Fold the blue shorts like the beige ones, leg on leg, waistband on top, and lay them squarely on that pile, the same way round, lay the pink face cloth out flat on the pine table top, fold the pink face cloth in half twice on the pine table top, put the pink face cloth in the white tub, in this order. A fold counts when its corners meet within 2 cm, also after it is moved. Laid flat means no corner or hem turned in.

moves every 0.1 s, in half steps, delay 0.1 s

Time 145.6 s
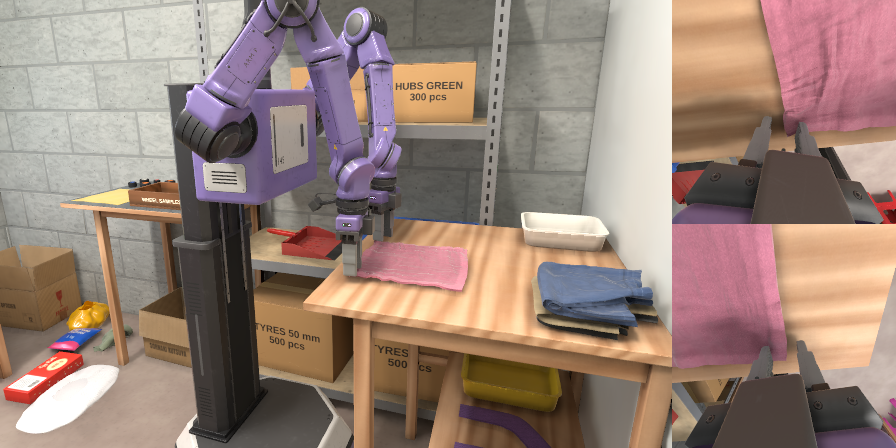C516 R510593488500600500475500403036e484459473 L532593545500600500436500423036e522460576

R498476501500464500500 L497476500500532500500
R501478502500458500500 L497478500500536500500
R501478502500452500500e481498462 L499480498500540500500
R501480502500450500500e483500458 L499480498500542500500
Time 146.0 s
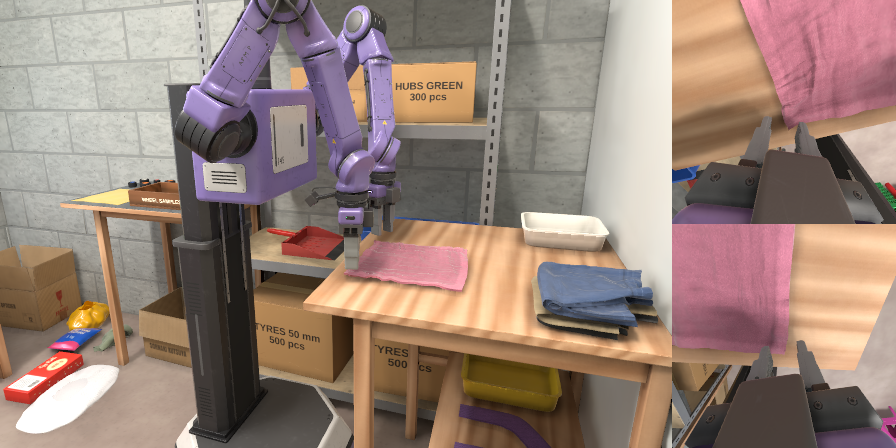C516 R510589488500600500493500400036e480458469 L532589545500600500425500434036e522458581

R501482502500448500500e483502458 L499482498500542500500
R501482502500448500500e484504460 L497482500500542500500
R501482502498450501500e485504462 L497482500500542500500
R501482502500450500500e485506462 L498482501500542500500
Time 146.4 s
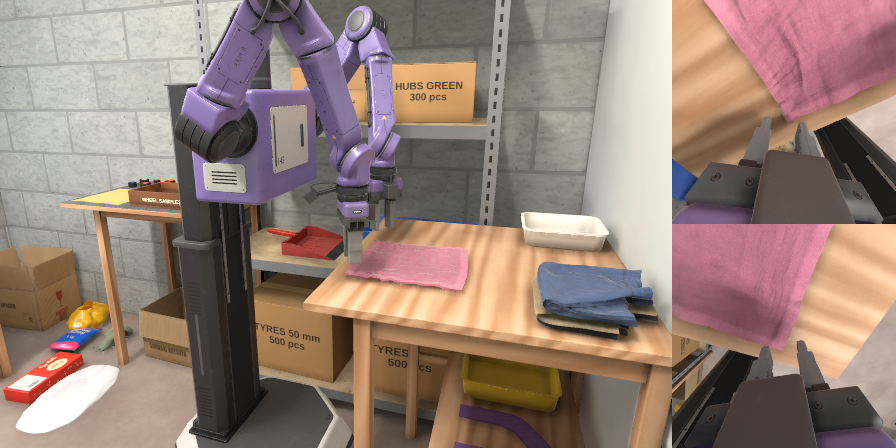C516 R510586488500600501520500402036e478458462 L532586545500600500412500452036e524458586

R501482502500450500500e486506463 L499482498500542500500
R501484502500450500500e486508463 L499484498500542500500
R501484502500450500500e487510465 L499484498500544500500
R500486503499448498500e487512465 L499486498500544500500
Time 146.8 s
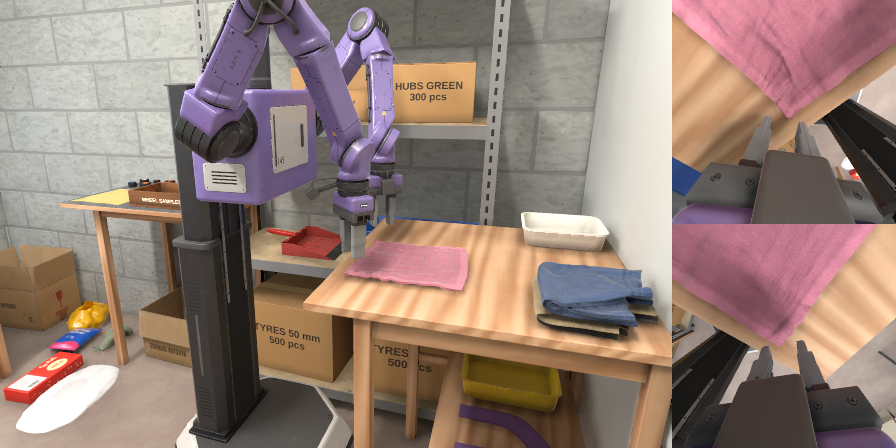C516 R510583488500600500546500411036e475459456 L531583545500600500404500474036e526458592

R501486504500448500500e490512465 L498486497500544500500
R500488503500448500500e491512467 L498486497502542499500
R502488503500450500500e493514469 L499488498502542499500
R501490502500450500500e494514470 L499490498500542500500
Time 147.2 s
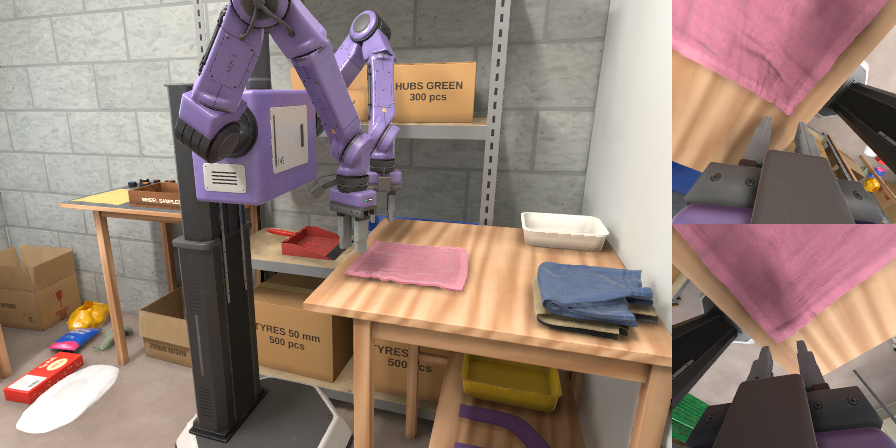C516 R510581489500600500569500427036e474461451 L531581545500600500400500497036e527460596

R502490503500452500500e495514472 L499492498500542500500
R502492503500454500500e497514475 L499492498500540500500
R501494504500458500500e499514478 L500494497500534500500
R500496503500464500500 L499494496500530500500
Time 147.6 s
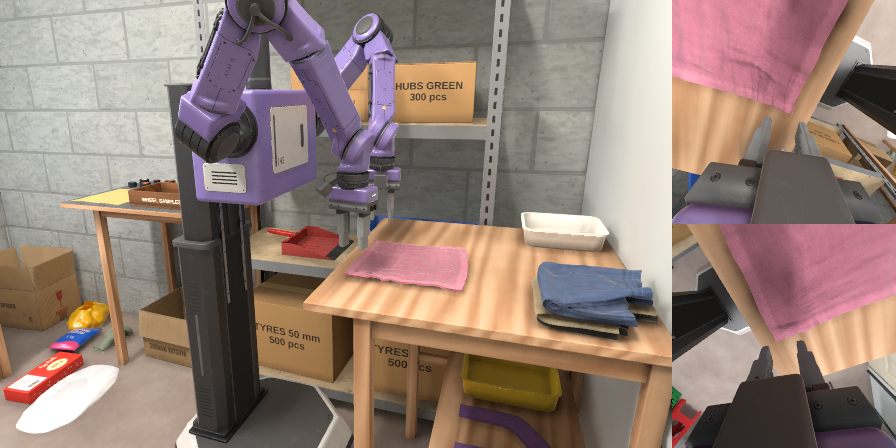C516 R511579489500600500585500448036e473463447 L531580544500600500402500519036e529461600

R500496503500472500500 L499496496500522500500
R500498500500480500500 L499498498500516500500
R500498500
hold
